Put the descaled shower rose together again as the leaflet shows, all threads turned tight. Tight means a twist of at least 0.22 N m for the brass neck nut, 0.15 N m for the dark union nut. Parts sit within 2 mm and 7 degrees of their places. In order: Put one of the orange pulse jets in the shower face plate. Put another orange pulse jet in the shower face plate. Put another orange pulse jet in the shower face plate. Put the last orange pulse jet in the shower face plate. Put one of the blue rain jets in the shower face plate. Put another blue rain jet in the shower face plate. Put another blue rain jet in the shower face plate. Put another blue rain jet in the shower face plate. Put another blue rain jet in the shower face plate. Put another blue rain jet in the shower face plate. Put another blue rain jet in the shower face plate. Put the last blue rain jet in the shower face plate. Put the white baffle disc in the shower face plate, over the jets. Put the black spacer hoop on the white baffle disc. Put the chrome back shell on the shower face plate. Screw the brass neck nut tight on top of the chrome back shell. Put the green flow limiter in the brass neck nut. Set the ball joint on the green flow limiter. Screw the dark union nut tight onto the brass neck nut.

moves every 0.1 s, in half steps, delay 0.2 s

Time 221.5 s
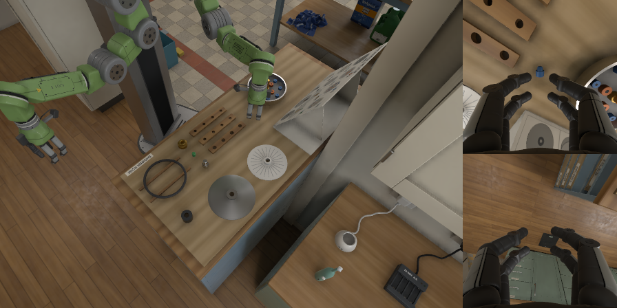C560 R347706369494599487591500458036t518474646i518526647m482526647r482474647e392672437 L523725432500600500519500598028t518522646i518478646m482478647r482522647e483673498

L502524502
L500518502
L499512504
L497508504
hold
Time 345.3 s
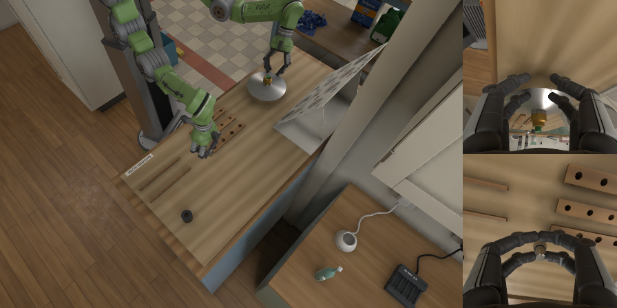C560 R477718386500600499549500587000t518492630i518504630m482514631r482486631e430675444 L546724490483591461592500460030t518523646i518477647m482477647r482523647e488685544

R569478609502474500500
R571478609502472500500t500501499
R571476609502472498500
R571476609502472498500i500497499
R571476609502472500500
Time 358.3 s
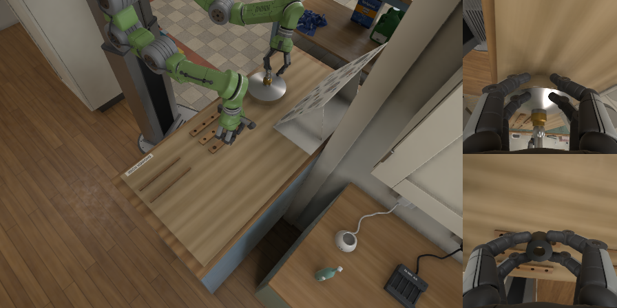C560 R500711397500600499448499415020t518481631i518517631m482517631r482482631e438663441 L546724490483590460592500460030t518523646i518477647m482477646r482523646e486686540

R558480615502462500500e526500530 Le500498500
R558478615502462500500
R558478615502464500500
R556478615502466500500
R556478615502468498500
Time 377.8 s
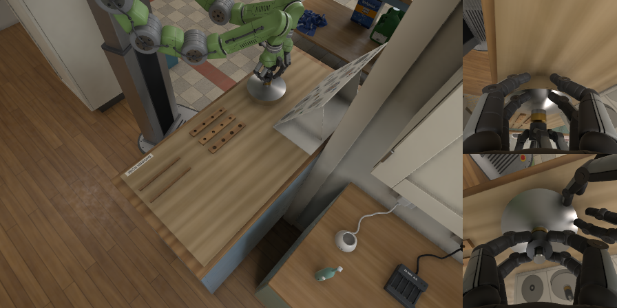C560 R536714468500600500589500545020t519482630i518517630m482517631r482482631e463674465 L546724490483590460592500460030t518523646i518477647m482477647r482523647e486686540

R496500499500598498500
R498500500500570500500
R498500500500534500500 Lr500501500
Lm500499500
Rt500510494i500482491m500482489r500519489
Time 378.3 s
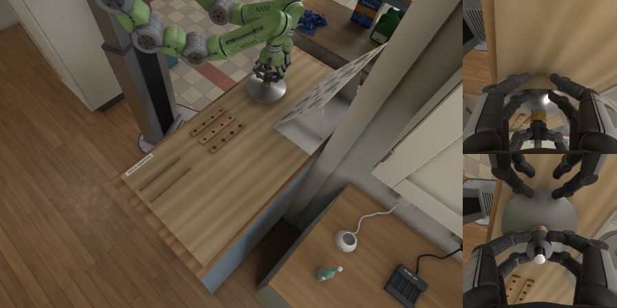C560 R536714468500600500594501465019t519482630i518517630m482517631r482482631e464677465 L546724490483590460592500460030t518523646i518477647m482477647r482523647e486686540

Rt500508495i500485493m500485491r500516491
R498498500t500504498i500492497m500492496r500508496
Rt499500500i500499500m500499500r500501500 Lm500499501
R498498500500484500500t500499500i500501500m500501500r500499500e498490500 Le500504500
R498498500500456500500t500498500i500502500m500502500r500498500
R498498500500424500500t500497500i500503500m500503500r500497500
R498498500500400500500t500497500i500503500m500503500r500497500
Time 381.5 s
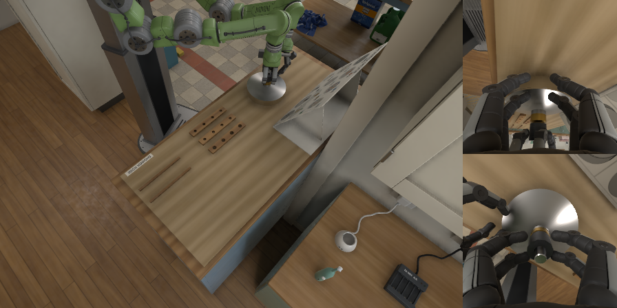C560 R536713468500600500500500400033t519476631i518524631m482524631r482476630e459655465 L546724490483590460592500460030t518523646i518477647m482477646r482523646e486687540

hold
Lr500501500
Lm500498501
Rt500505500i500497500m500497499r500502500
Rt500507500i500495500m500494499r500505500
R498500500i500495500
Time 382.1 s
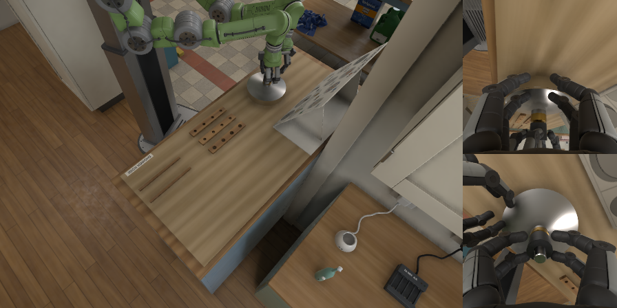C560 R536713468500600499515499401033t519476631i518524631m482524631r482476630e459656465 L546724490483590460592500460030t518523646i518477647m482477647r482523647e486686540

Ri500495500m500495500r500505500
R498500500500504500500t500499500i500495500m500495500r500505500
R498500500500530500500t500496500i500495500m500495500r500505500
R498500500500560500500t500500499i500497499m500497499r500503499 Lm500498500
R498500500500586498500t500507496i500489494m500490494r500511494
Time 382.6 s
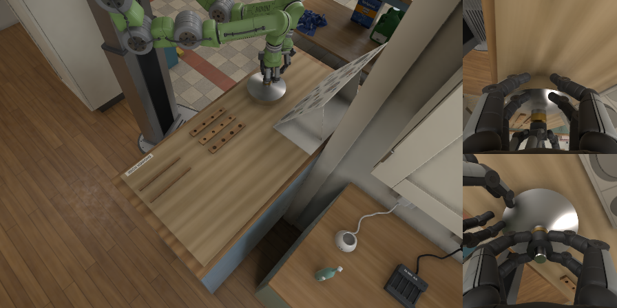C560 R536713468500600499514499401020t519482631i518518631m482518631r482482630e459656465 L546724490483590460592500460030t518523646i518477647m482477647r482523647e486686540

R498502500500604498500t500512494i500482489m500483489r500518489
R498500500500612500500t500511494i500480487m500480488r500520488 Lm500498501
R498500500500614500500
R498500500500614500500
R498500500500614500500
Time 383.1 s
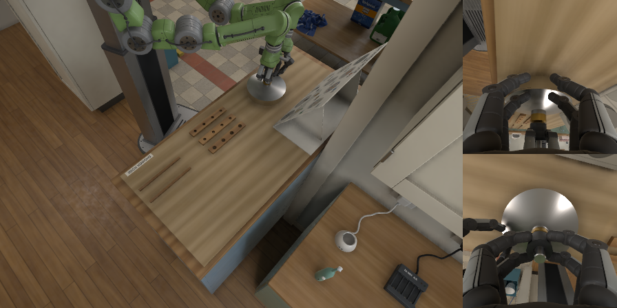C560 R536714468500600500440500420019t519482629i518517631m482517631r482482631e460661465 L546724490483590460592500460030t518523646i518477647m482477646r482523646e486687540

R500500500500614500500m500481488
R500500500500614500500
R498500498500614500500
R498500498500614500500
R500500498500614500500
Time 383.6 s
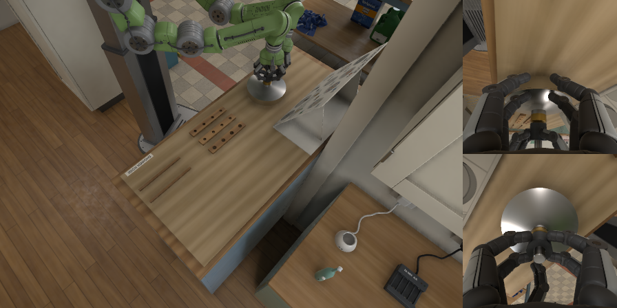C560 R536714469500600500401500511019t519483629i518517631m482517630r482482631e460666465 L546724490483590460592500460030t518523646i518477647m482477646r482523646e486687540

R498500498500614500500
R498500498500614500500
R498500498500614500500
R498500498500614500500
R498500498500614500500
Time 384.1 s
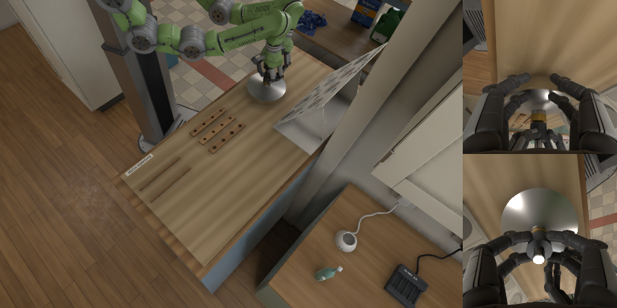C560 R536714469500600500460500591019t519483629i518517631m482517630r482482631e462671465 L546724490483590460592500460030t518523646i518477647m482477646r482523646e486687540

R498500498500614500500
R498500498500614500500 Lr500501501
R498500498500614500500e502506498 Le500504500
R498500498500612500500 Lm500499502
R496500499500604500500e500500500 Le500504498
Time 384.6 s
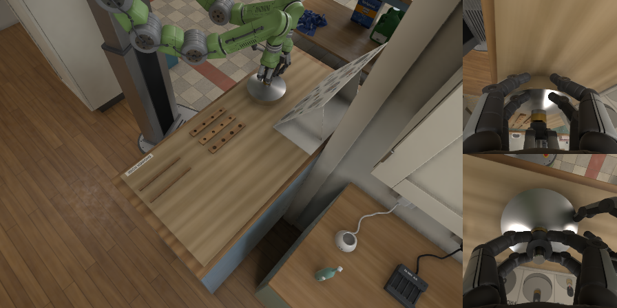C560 R536714469500600500558500581018t519483629i518517631m482517630r482482631e463675465 L546724490483590460592500460030t518523646i518477647m482477646r482523647e486687540

R496500499500588498500
R496500499500554498500
Lm500499501r500501500
R498500500
hold
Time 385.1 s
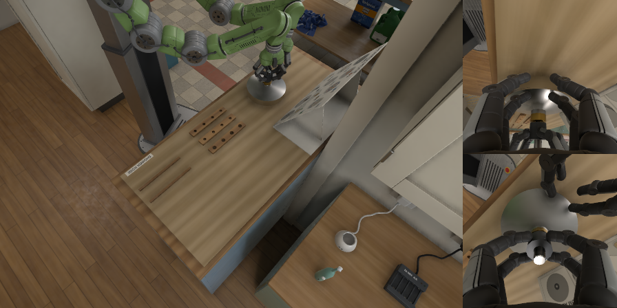C560 R536714468500600500599500514019t519482630i518517631m482517630r482482631e463676465 L546724490483590460592500460030t518523646i518477647m482477647r482523647e486687540

R498500500500508500500 Lm500498500r500500499
R498500500500534500500
R498500500500556500500
R498500500500546500500
hold
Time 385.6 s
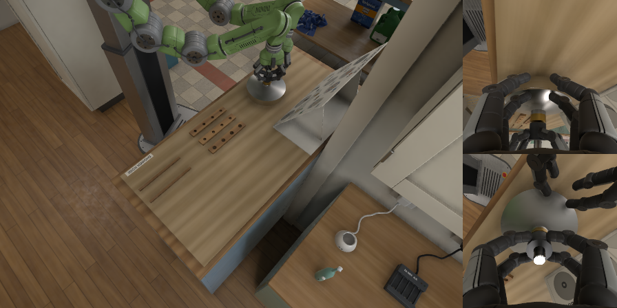C560 R536714468500600500600500499019t519482630i518517631m482517630r482482631e463676465 L546724490483590460592500460030t518523646i518477647m482477646r482524646e486687540

hold
R500500500500506500500
Lm500497502r500499501
Rt499509495i500485492m500485492r500516491 Lt500503501i500496500m500493502r500503501
Rt500503499i500494498m500495498r500506498 Lt500509500i500491499m500486501r500509500
R498498500t500499500i500501500m500501500r500500501 Lt500514500i500486500m500478501r500517500
Rt500499500r500499500 Lm500477500r500518499
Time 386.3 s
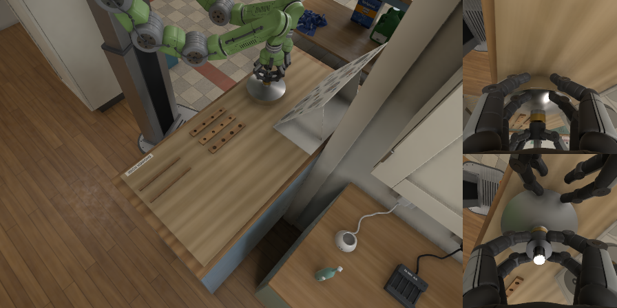C560 R536714468500600500599500487019t519482630i518517631m482517630r482482631e463676465 L546724490483590460592500460032t518524647i518476647m482478646r482524647e486687540

R500496500t500498500i500503500m500502500r500498500 Lm500481500r500510500
R500476500t500497500i500503500m500503500r500497500 Lm500488499r500501500
R498454500t500494501i500507500m500507500r500494500 L496496501m500495499
R496444497t500488500i500511500m500512500r500488499 L497482504m500506500r500497500
R493448493500498500500t500487504i500515505m500515505r500485504 L499466506m500510501
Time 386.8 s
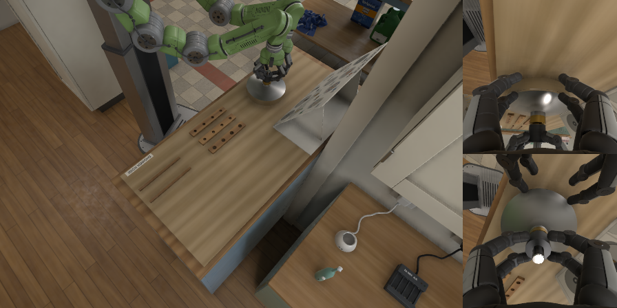C560 R536712468500600500599500484024t519479630i518519631m482518631r482479631e464675465 L546725490483590461592500460059t518538647i518463647m482452647r482541646e486687540

R488458482500488500500t500490507i500514508m500514508r500487508 L504458515m500510501
R482470473500476500500 L508458525m500506500
R475480464500458500500 L516456541
R472486458500442500500 L521454552
R470492453500430500500 L519460549
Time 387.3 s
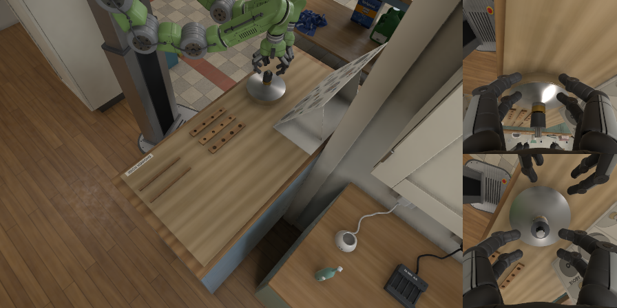C560 R535700465500600500600500493058t519463637i518537638m482537638r482462638e462666464 L547717494483590461592500460059t518538647i518463647m482461647r482538646e488684541

R470496453500424502500 L513470536
R468496453500420502500t500499501 L505484519
R468496453500422500500 L501494506
R470496455500428500500 L498498500
R472496456500434500500
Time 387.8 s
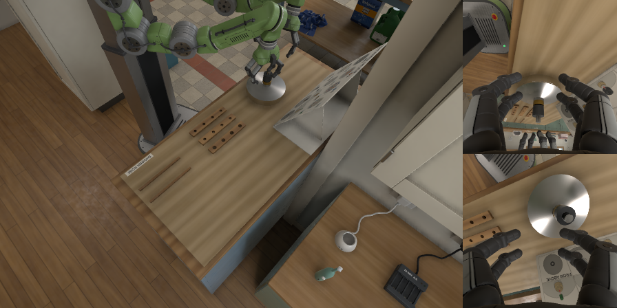C560 R528698453500600500585500553059t519463638i518538639m482538639r482462639e455662459 L552709504483590461592500461059t518538647i518463647m482462647r482538646e491677544

R475496462498450500500
R480496471498466502500
R486498484500482502500
hold
hold
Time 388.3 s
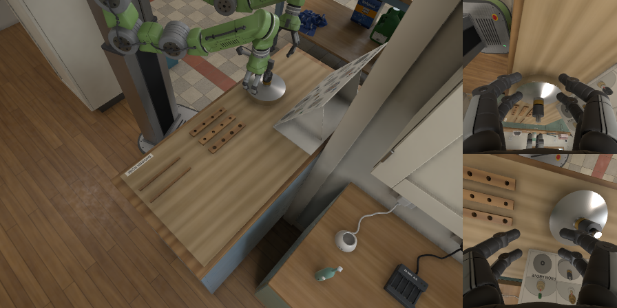C560 R521698443500600500547500588060t519462639i518538639m482538639r482462639e449659456 L552708504483590461592500460059t518538647i518463647m482462647r482538646e491677544

hold
hold
hold
R498498502
hold
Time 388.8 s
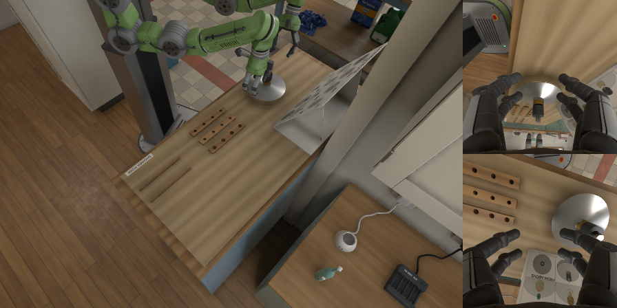C560 R521698442500600500544500590060t519462639i518538639m482538639r482462639e448659455 L552709504483590461592500460059t518538647i518463647m482462647r482538646e491677544

hold
hold
hold
hold
hold
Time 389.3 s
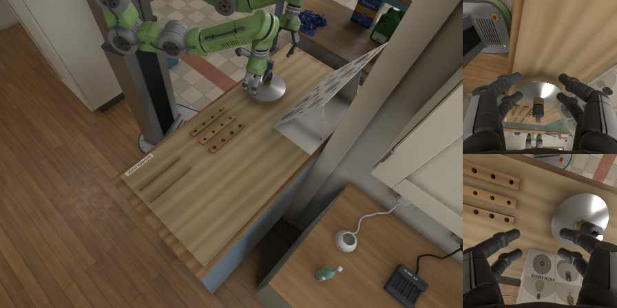C560 R521697442500600500544500590060t519462639i518538639m482538639r482462639e448659456 L552709504483590461592500460059t518538647i518463647m482462647r482538646e491677544

done
